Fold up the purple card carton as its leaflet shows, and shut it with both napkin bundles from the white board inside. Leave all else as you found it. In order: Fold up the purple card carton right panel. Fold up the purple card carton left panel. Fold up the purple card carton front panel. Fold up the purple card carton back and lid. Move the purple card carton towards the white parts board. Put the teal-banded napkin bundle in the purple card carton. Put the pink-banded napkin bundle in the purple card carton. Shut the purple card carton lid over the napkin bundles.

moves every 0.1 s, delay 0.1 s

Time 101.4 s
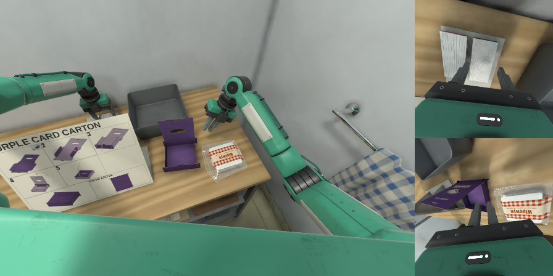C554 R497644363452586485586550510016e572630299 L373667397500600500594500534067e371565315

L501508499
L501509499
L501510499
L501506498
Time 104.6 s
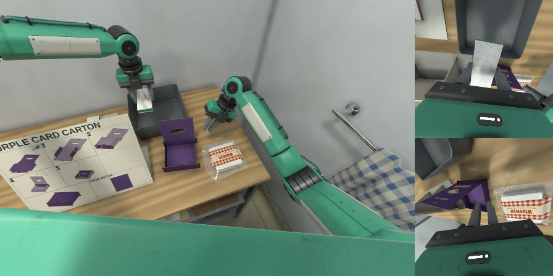C554 R497644363452586485586550510016e572630299 L440619377499600501597500524051e375533316

L534494457500502500500e506492502
L530499454500502500500e505494502
L526502452500503500500e505494502
L523506451e505496503
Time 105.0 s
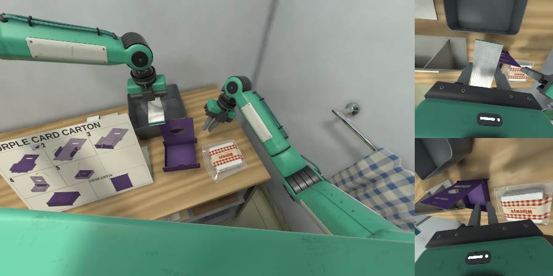C554 R497644363452586485586550510016e572630299 L454617359500600501598500521051e377529317

L521512453499502500500e509501507
L519526467499503500500e512509513
L517540484e518519519
L514547500500502500500e520525521
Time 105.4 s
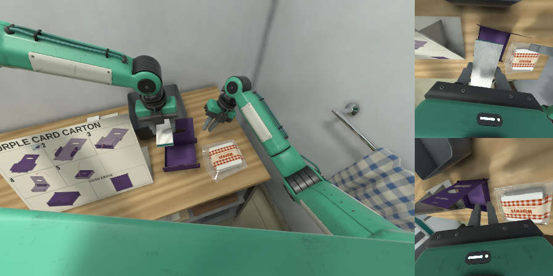C554 R497644364452586485586550510016e572630299 L462623342500600501599500517051e381529320

L511549510500502499500e519528519
L508550513e518530517
L506550513501501500500e513539514
L505546513501501500500e508542510
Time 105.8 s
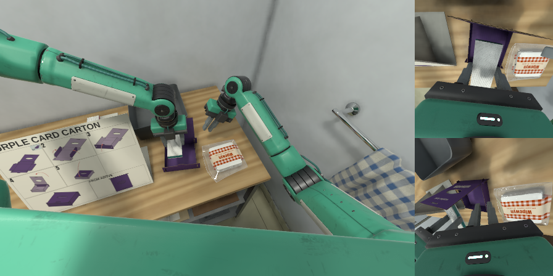C554 R497644363452586485586550510016e571630299 L467644344500600499599500515051e389540327

L504540511e508537507
L502523506e506520504
L501507502
hold
